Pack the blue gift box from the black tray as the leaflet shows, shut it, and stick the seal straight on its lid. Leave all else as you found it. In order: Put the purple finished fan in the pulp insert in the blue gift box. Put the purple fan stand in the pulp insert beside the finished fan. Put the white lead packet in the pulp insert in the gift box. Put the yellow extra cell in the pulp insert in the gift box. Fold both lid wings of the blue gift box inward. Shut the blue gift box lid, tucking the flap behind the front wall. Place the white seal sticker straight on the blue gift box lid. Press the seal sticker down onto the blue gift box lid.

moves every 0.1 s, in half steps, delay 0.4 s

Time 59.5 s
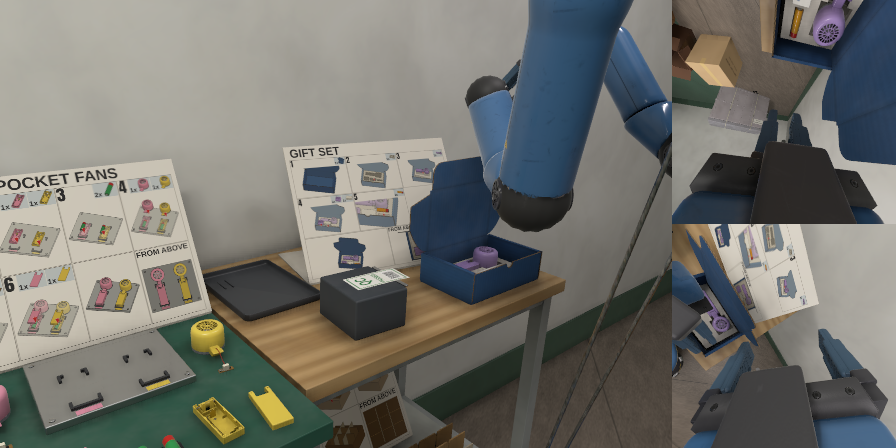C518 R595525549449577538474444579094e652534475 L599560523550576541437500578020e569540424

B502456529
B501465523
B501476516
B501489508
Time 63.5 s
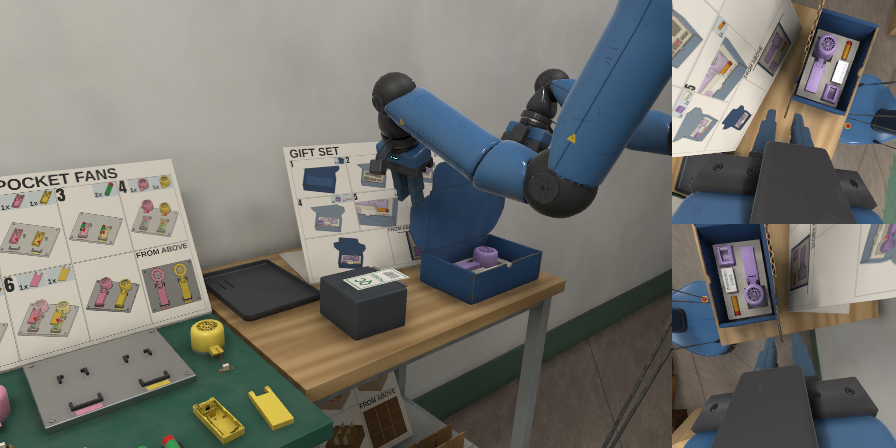C518 R600567554463592488440486579024e666531498 L538567508522591534564513424024e576537432

hold
hold
hold
R496516495494500496500 L506516504494500496500
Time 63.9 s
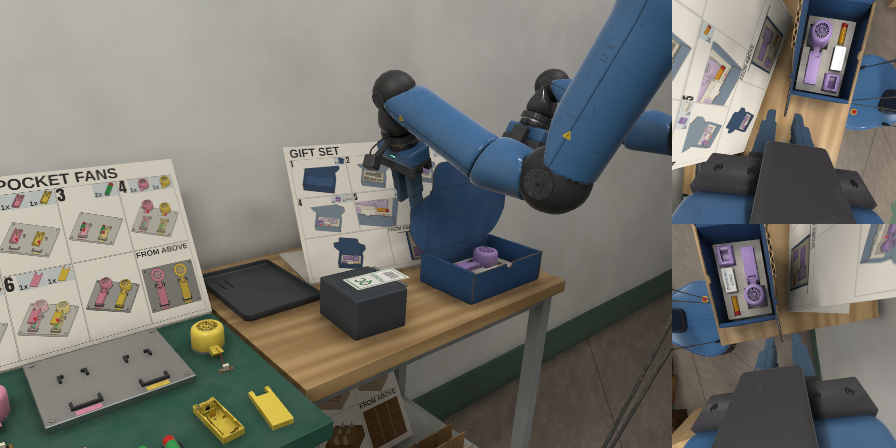C518 R600567554463592488440486579024e666531498 L538567508522592533560514421024e576537432

R491532491487502491500 L510532508487502491500
R490538489486502489500 L511538510486502489500
R491534491487500491500 L510536511487500491500
R496520495493500494500 L507520506491500495500
R499506498
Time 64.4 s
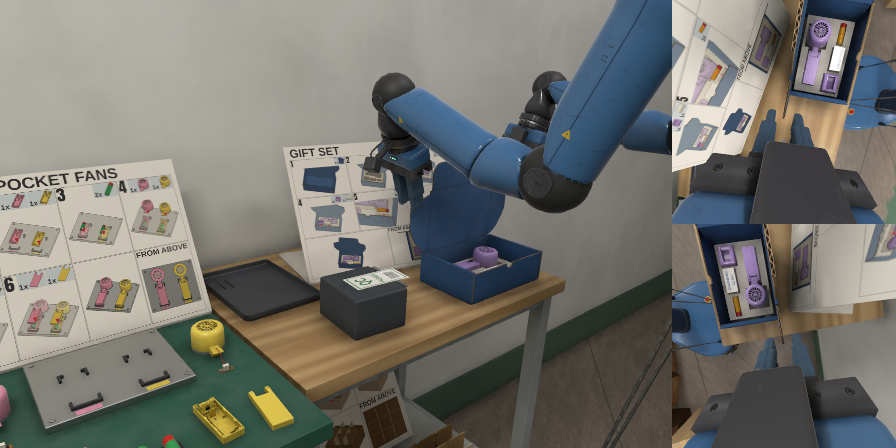C518 R599570553466592483440492580024e665529499 L539570509525593528560508420024e575536434

R501498497500500500500 L501498497
R501496497500500500476 L501498497502500499476
hold
hold
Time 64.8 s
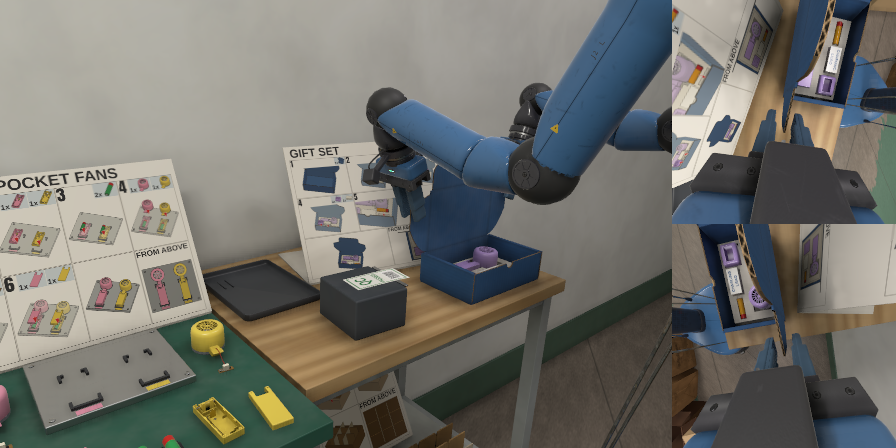C518 R597575552470593478440500580024e663528501 L541575510529593522560500420024e574535437

hold
hold
hold
hold
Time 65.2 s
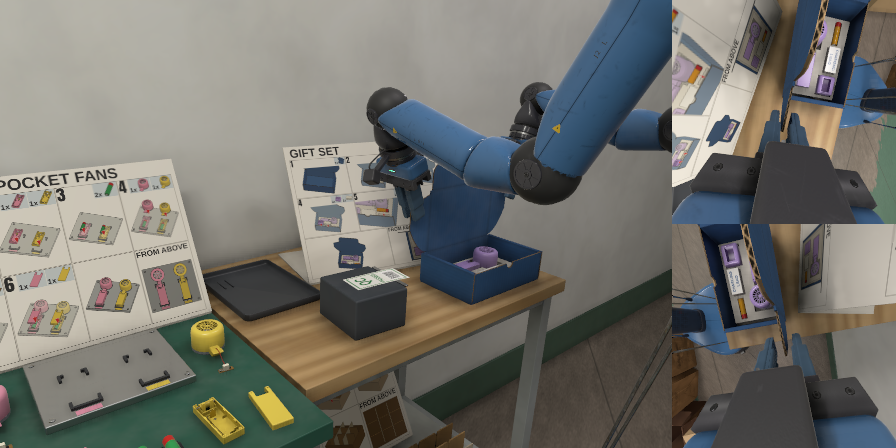C518 R598575552470593478440500580024e662528501 L541575510530593523560500420003e574535436

hold
R504500494500522500500 L506500495500478500500
R509500487500542500500 L510500489500456500500
R510500480501550502500 L517500485501448502500
R510500478501552502500 L519500484501448502500
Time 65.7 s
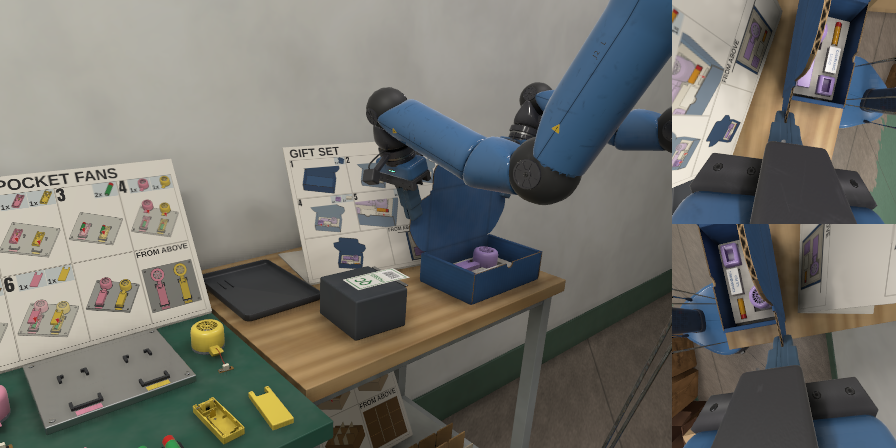C518 R597575552470593478440500580002e662528501 L541575510530593523560500420002e574535437

R507500477501552502500 L518502487503450501500
R503502479502552504500 L517502490503448501500
R502502479502550504500 L518502492503448501500
R502502479502550504500 L521502493503450501500
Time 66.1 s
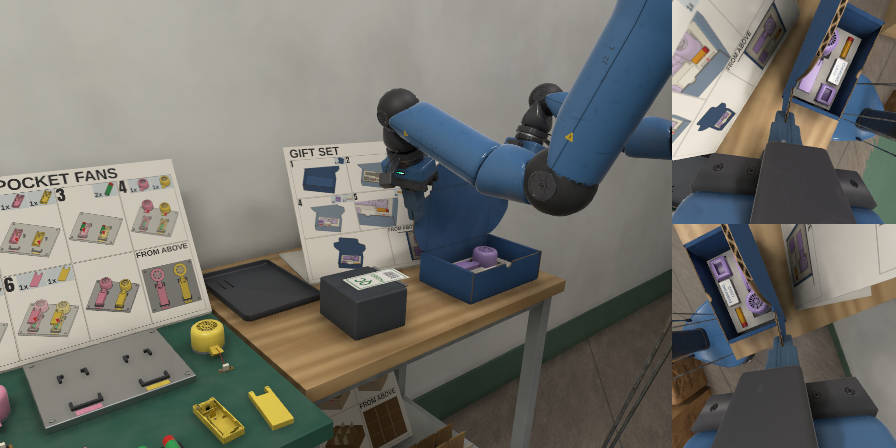C518 R599575549464593489467499594002e669534492 L543575508521593531581501442002e582539428

R499502478502550504500 L522502494504450500500
R498502477503550505500 L522504494504450500500
R498504477503550507500 L522504496507450501500
R496504478504550509500 L522504496509450500500
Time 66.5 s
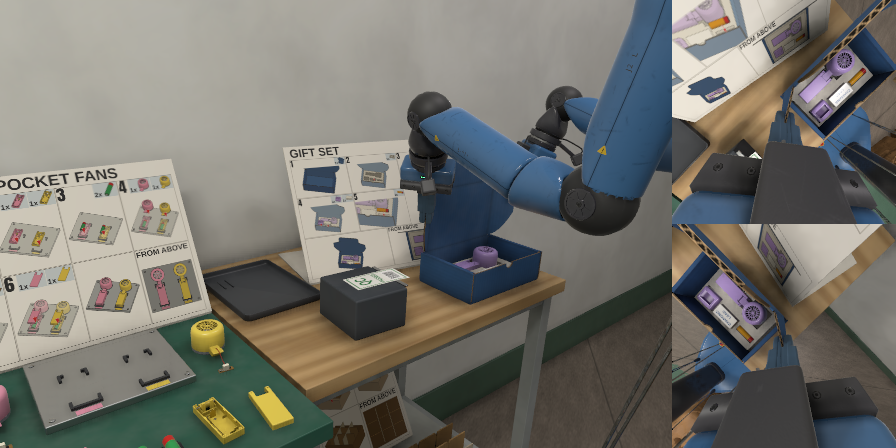C518 R600575545460592505506497600002e674539481 L547575506506592540597503478002e590542419

R496504478505548511500 L523506498510452502500
R496506478506548513500 L523508498512452503500
R495508476508546516500 L524510495517454503500
R497512475511542519500 L523512494522458505500
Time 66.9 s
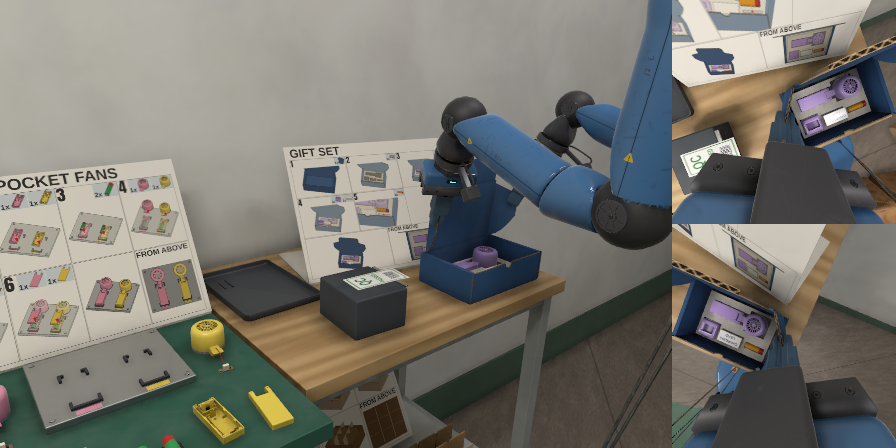C518 R600576540461589523543496590002e680541472 L552576505489589544599504517002e597543410

R503518474518534525500 L524520489529466511500
R510526473527524529500 L522526485534476517500
R513530476534512531500 L519532480538488524500
R517534479538502529500 L514534478537496527500
